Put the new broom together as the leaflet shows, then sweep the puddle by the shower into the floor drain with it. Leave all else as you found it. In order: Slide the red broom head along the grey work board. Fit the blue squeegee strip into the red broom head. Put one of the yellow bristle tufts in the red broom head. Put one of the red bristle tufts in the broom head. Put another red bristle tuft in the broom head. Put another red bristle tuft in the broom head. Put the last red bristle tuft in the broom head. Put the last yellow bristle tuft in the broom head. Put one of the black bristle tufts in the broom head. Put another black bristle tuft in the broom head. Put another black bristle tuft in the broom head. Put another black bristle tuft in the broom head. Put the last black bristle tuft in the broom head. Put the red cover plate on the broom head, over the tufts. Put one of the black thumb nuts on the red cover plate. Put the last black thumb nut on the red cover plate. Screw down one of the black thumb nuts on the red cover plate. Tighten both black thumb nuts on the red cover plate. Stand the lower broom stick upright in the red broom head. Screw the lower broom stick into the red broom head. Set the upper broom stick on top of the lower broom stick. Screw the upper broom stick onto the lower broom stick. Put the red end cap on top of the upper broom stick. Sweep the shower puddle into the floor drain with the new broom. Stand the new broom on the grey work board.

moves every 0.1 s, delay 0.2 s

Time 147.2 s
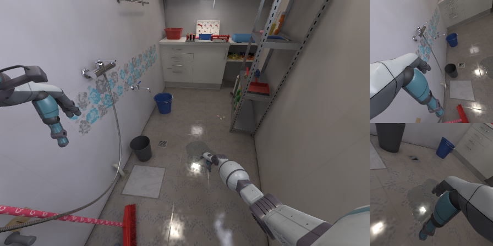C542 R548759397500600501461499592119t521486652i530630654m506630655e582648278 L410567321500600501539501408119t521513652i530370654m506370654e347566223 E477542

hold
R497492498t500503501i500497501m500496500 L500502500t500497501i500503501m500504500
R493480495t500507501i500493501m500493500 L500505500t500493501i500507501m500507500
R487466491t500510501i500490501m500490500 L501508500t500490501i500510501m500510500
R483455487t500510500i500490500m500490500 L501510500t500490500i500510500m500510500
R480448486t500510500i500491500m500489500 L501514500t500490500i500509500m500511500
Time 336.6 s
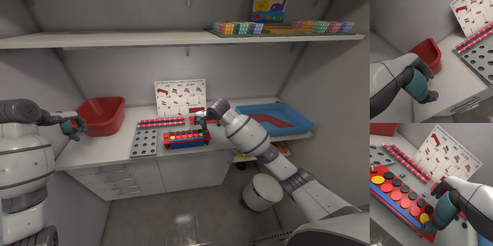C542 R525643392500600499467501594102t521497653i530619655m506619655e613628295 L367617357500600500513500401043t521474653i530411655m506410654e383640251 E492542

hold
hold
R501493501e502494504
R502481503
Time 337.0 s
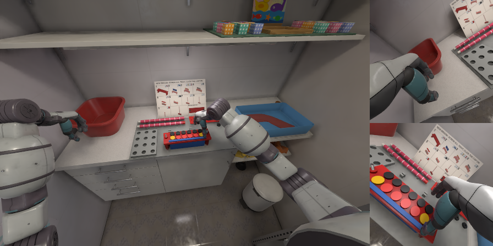C542 R525643392500600499467501594107t521494653i530621655m506622655e613628295 L367617357500600500513500401043t521474653i530411655m506410654e383640251 E492542

R507476515500502500500
R514486531500504500500
R521498545500505500500
R525503551500506500500
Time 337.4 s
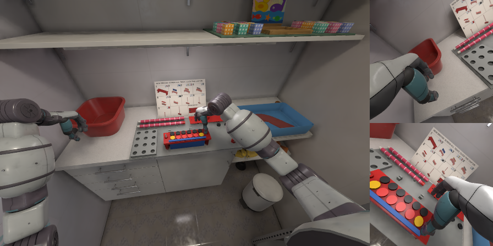C542 R528637399500600499469501595107t521494653i530621655m506622655e613624300 L367617358500600500513500401043t521474653i530411655m506410654e383640252 E492542

R526504552500507500500
R525505551501507500500
R524506550502507500500
R524508550502506500500
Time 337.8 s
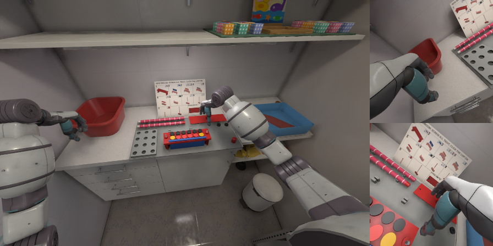C542 R537638416500600498476502597107t521494653i530621655m506622655e610621305 L367617358500600500513500401043t521474653i530411655m506410654e383640251 E492542

R520515548501505500500
R515525545501504500500
R509532536502503500500
R503531525502502500500
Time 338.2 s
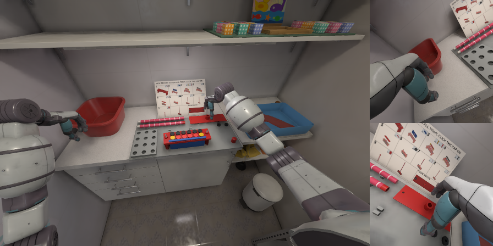C542 R546642436500600498484502599107t521494653i530621655m506622655e604617313 L367617358500600500513500401043t521474653i530411655m506410654e383640252 E492542

R500522513
R499510505
hold
hold
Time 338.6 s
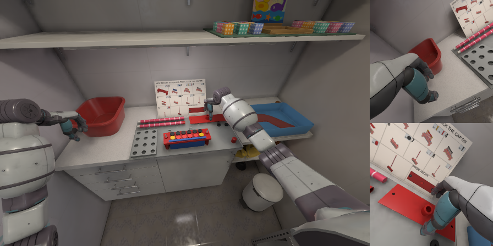C542 R547653445499600499486501599107t521494653i530621655m506622655e597617316 L367617358500600500513500401043t521474653i530411655m506410654e383640251 E492542

hold
R500501500
hold
R500508500
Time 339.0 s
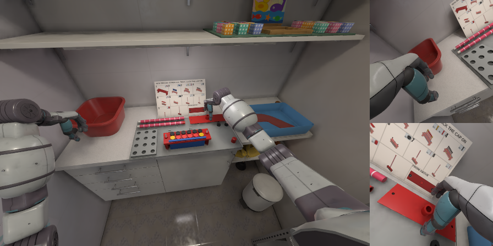C542 R547653445500600500486500599107t521494653i530621655m506622655e597617316 L367617358500600500513500401043t521474653i530411655m506410654e383640252 E492542

R501521500500501499500
R501530500
R501528500
R500518501501500500500
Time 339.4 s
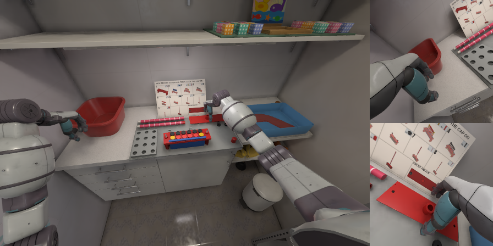C542 R548659445500600499487501599107t521494653i530621655m506622655e597618316 L367617358500600500513500401043t521474653i530411655m506410654e383640252 E492542

R500510500
hold
hold
hold
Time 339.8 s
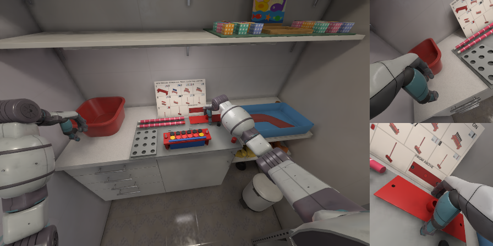C542 R548665445500600500487500599107t521494653i530621655m506622655e595621314 L367617358500600500513500401043t521474653i530411655m506410654e383640252 E492542

Rt500502500i500498500m500499500
Rt500506500i500494500m500495500
Rt500509500i500491500m500492500
R500500499t500510500i500490500m500490500
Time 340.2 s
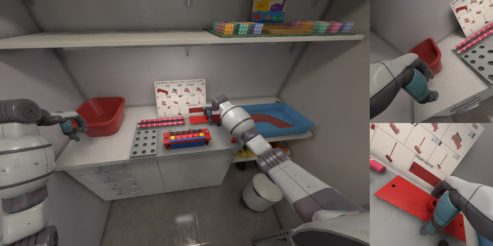C542 R548665445500600500487500599104t521496653i530620655m506621655e595621314 L367617358500600500513500401043t521474653i530411655m506410654e383640252 E492542

Rt500510500i500495500m500489500
Rt500499500i500499500m500495500
Rt500506501i500495501m500499500
Rt501521500i500486500m500495499
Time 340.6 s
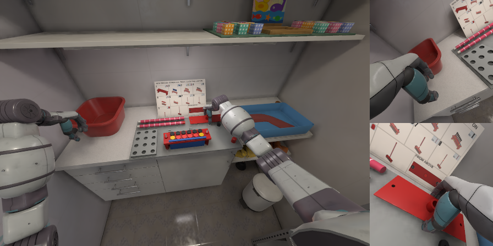C542 R548665445500600500487500599087t521504653i530612654m506611655e595621314 L367617358500600500513500401043t521474653i530411655m506410654e383640252 E492542

Rt501536497i499478499m500491499
Rt502538496i499476499m500489499
Rt502538496i499475499m500488499
hold
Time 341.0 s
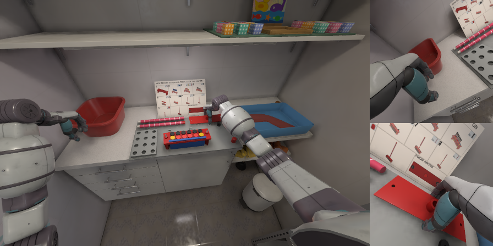C542 R548665445500600500487500599084t521506653i530610655m506611654e595621314 L367617358500600500513500401043t521474653i530411655m506410654e383640252 E492542

Ri500475498
hold
hold
R500491500e505496502
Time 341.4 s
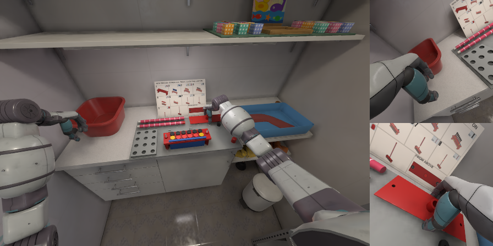C542 R548665445500600500487500599084t521506654i530610655m506611655e595621314 L367617358500600500513500401043t521474653i530411655m506410654e383640252 E492542

R500481499
R498470497
R495464494
R492457489
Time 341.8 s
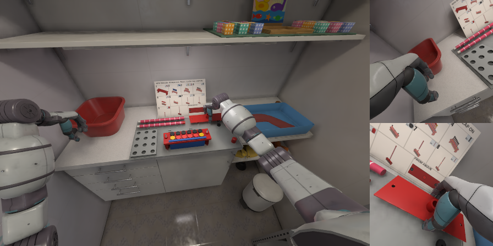C542 R547659444501600500487500599084t521506654i530610655m506611655e597619314 L367617357500600500513500401043t521474653i530411655m506410654e383640251 E492542

R488452485
R482455477
R477462470
R472478462
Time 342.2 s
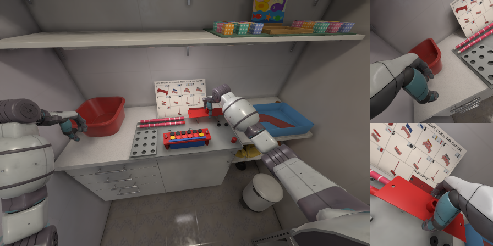C542 R544643440500600501487499599084t521506654i530610655m506611655e600617315 L367617357500600500513500401043t521474653i530411655m506410654e383640251 E492542

R469489458
R467498455e502512488
R467500454
R467500454
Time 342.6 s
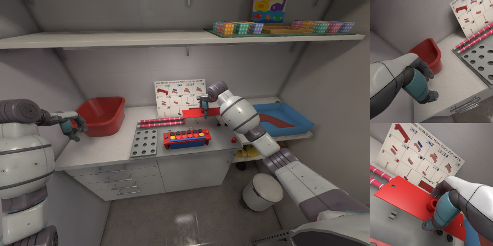C542 R531635422500600501487499599084t521506654i530610655m506611655e601621311 L367617357500600500513500401043t521474653i530411655m506410654e383640251 E492542

R467501454
R466501454
R466501454
R467503455499499500500
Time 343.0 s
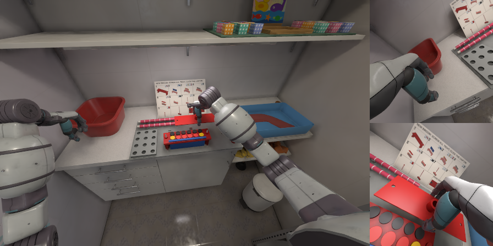C542 R518635404500600501487499599084t521506654i530610655m506611655e600626306 L367617357500600500513500401043t521474653i530411655m506410654e383640251 E492542

R469505458
R475508467
R482510477
R491507489
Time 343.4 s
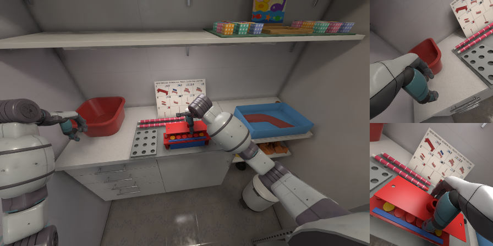C542 R507636389500600501486499599084t521506654i530610655m506611655e597631303 L367617357500600500513500401043t521474653i530411655m506410654e383640252 E492542

hold
R500500500499500500500
hold
R500500500
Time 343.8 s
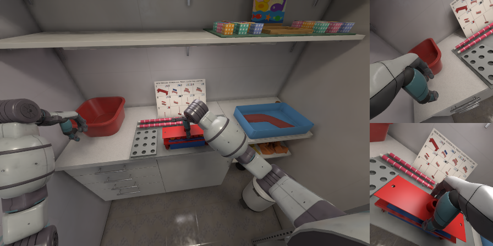C542 R504638384500600500486500599084t521506654i530610655m506611655e595633301 L367617357500600500513500401043t521474653i530411655m506410654e383640251 E492542

R501500500
R501502500
R502503499
R502504499499499500500
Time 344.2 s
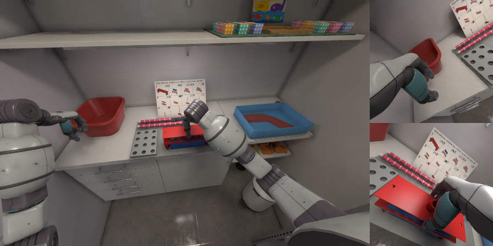C542 R504639384500600500486501599084t521506654i530610655m506611655e595634301 L367617357500600500513500401043t521474653i530411655m506410654e383640251 E492542

hold
R501501500
hold
hold
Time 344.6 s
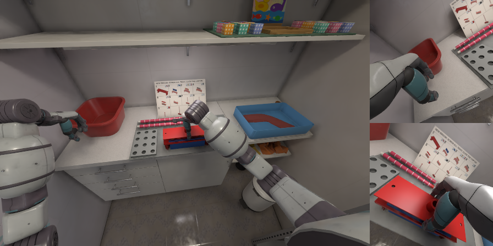C542 R504640384500600499485501599084t521506654i530610655m506611655e595634301 L367617357500600500513500401043t521474653i530411655m506410654e383640251 E492542

hold
R500501499
R500503499
R500505500
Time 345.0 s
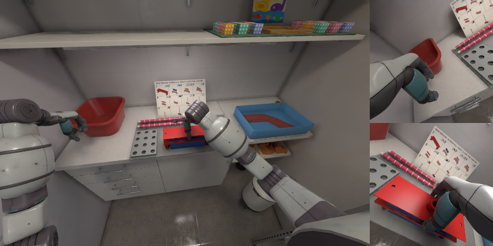C542 R504640384500600499486501599084t521506654i530610655m506611655e595634301 L367617357500600500513500401043t521474653i530411655m506410654e383640251 E492542

R500505500e503499499
R499505500
R500504500
R500505500
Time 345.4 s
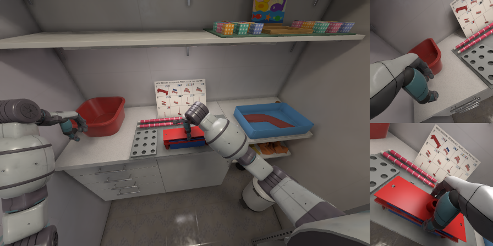C542 R504642384501600499486501599084t521506654i530610655m506611655e596634300 L367617357500600500513500401043t521474653i530411655m506410654e383640252 E492542

R500505500
R500505499
R500505499
R500505500
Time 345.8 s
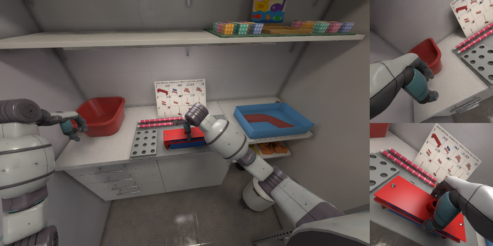C542 R504644384500600499486501599084t521506654i530610655m506611655e596635299 L367617358500600500513500401043t521474653i530411655m506410654e383640252 E492542

R500505500
R500504500
hold
R500500500
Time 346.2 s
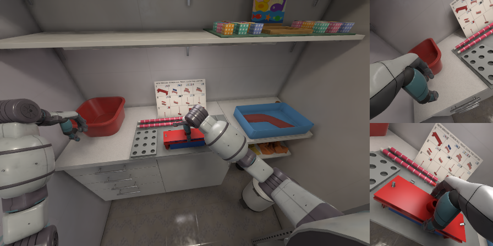C542 R504646384500600499486501599084t521506654i530610655m506611654e596635299 L367617358500600500513500401043t521474653i530411655m506410654e383640252 E492542

hold
hold
hold
hold
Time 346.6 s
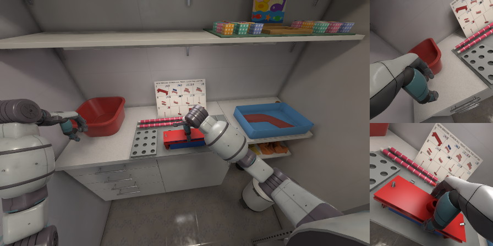C542 R504646384500600499486501599084t521506654i530610655m506611654e597635298 L367617358500600500513500401043t521474653i530411655m506410654e383640251 E492542

hold
Rt502525499i499484500m500492500
Rt500506500i500496500m500498500
Rt500499500i500501500m500501500
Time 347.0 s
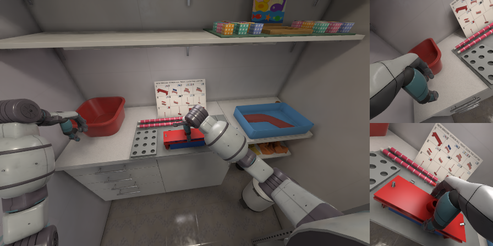C542 R504646384500600499486501599084t521506654i530610655m506611655e596635298 L367617358500600500513500401043t521474653i530411655m506410654e383640252 E492542

hold
Ri500501500m500501500
Rt500500501m500501500
Rt500497500i500503500m500504500
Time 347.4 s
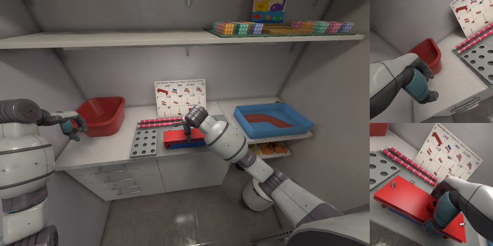C542 R504646384500600499486501599088t521503653i530612655m506612655e596635298 L367617358500600500513500401043t521474653i530411655m506410654e383640252 E492542

Rt500494500i500507500m500506500
Ri500505500m500504500
Rt500497500
hold
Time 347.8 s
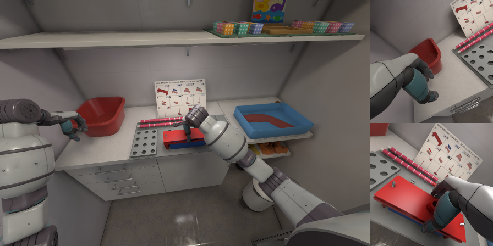C542 R504646384500600499486501599098t521499654i530617655m505617655e596635298 L367617358500600500513500401043t521474653i530411655m506410654e383640252 E492542

Rt500501500
R500497500
R500490500
R499483500
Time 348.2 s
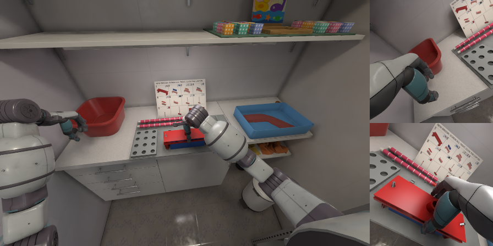C542 R504646384500600499486501599099t521498654i530618655m505618655e596635299 L367617358500600500513500401043t521474653i530411655m506410654e383640252 E492542

R499479500
R500482500
R501489500
R501496500
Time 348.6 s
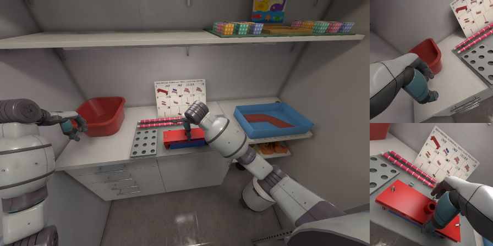C542 R504638384500600499485501599099t521498654i530618655m505618655e595633302 L367617358500600500513500401043t521474653i530411655m506410654e383640252 E492542

hold
hold
R505490506500501500500t500499500i500499500
R514481514t500502500i500496500m500496500
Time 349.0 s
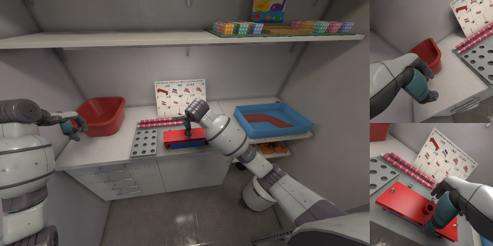C542 R504637384500600499485501599099t521498654i530618655m505618655e595633302 L367617358500600500513500401043t521474653i530411655m506410654e383640252 E492542

R528481523501504500500t500506500i500492500m500493500
R540491529500506500500t500509500i500490500m500490500
R548499532500507500500t500509500i500490500m500489500
R550501532501507500500t500509500i500490500m500489500e523489497
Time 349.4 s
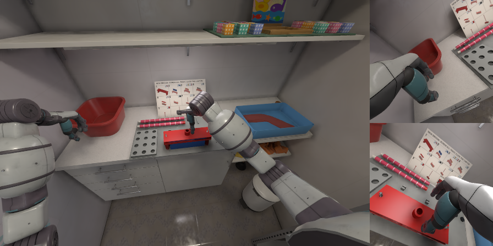C542 R514632392500600499490501600086t521504654i530610655m506611655e599629304 L367617358500600500513500401043t521474653i530411655m506410654e383640252 E492542

R549503531501508500500t500509500i500489500m500489500e522489496
R549503532501508500500t500509500i500489500m500489500
R548503532501508500500t500509500i500489500m500489500
R548505532501508500500t500509500i500495500m500495500
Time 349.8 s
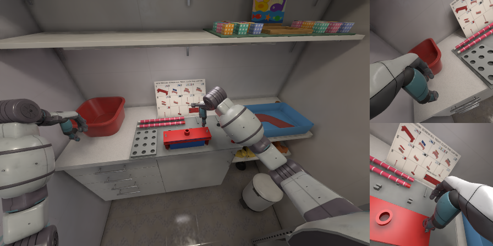C542 R534632405500600499501501600061t521515654i530596655m506596655e607625303 L367617358500600500513500401043t521474653i530411655m506410654e383640252 E492542

R547511531501507500500t500509500i500496500m500496500
R545518531501506500500t501506499i500494499m500496499
R538529528501504499500t500500499i500499500m500498500
R531536524501502499500t500501500
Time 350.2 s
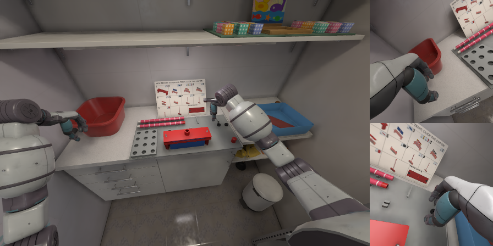C542 R551635417500600500510500600044t521525654i530589655m506590655e611622303 L367617358500600500513500401043t521474653i530411655m506410654e383640252 E492542

R523537519t500501500m500501500
R517534515501501500500
R512529511
R509525509e501502498
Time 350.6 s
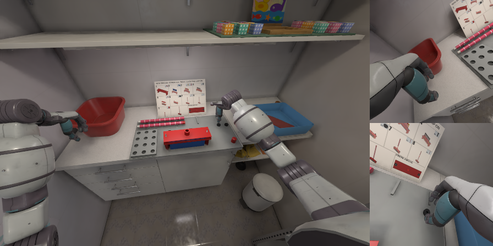C542 R564650427500600500513500599042t522527653i530589655m506588654e612623301 L367617358500600500513500401043t521474653i530411655m506410654e383640252 E492542

R505515505e502500499
Re501500500
R500499500
hold
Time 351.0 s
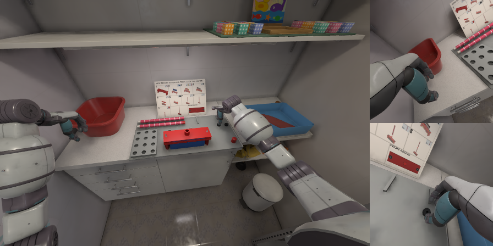C542 R566657429500600500513500599042t522527653i530589655m506589654e612624300 L367617357500600500513500401043t521474653i530411655m506410654e383640251 E492542

hold
R500503500500503500500
R501508500500506500500
R501514499500508500500
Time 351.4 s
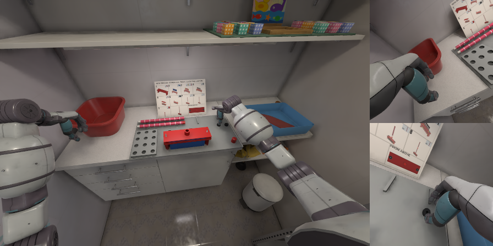C542 R567657429500600500513500599042t522527653i530589655m506589654e612624300 L367617358500600500513500401043t521474653i530411655m506410654e383640252 E492542

R501518499500508500500
R500518499
R501515500
R501508500
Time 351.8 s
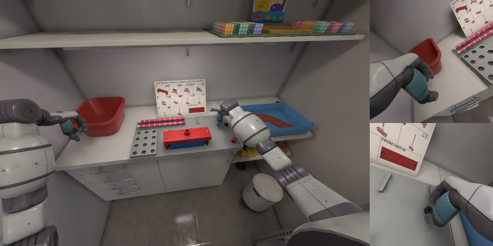C542 R567663429500600500524500597042t522527653i530589655m506589654e609627299 L367617358500600500513500401043t521474653i530411655m506410654e383640252 E492542

hold
hold
R500501502
Ri500503501
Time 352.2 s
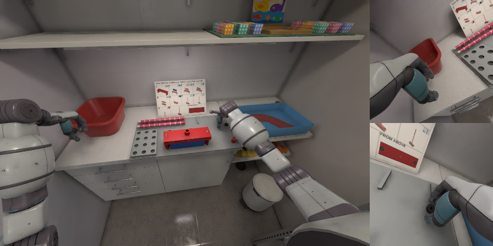C542 R567665429500600500524500597040t522527653i530587654m506589654e609628299 L367617358500600500513500401043t521474653i530411655m506410654e383640252 E492542

Rt500503500i500499500m500497500
Rt500505500i500497500m500495500
Ri500496500
Rt500504500m500495500
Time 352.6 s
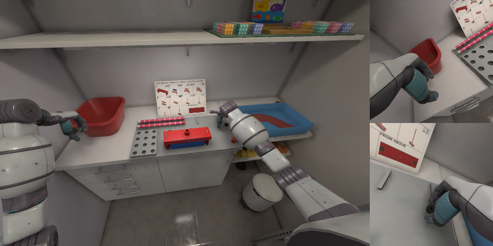C542 R567665429500600500524500597037t522528653i530585654m506587654e609628299 L367617358500600500513500401043t521474653i530411655m506410654e383640252 E492542

Rt500504500i500496500m500495500
Rt499504500i500496500m500495500
Rt499504500i500496500m500495500
Rt500504500i500496500m500495500
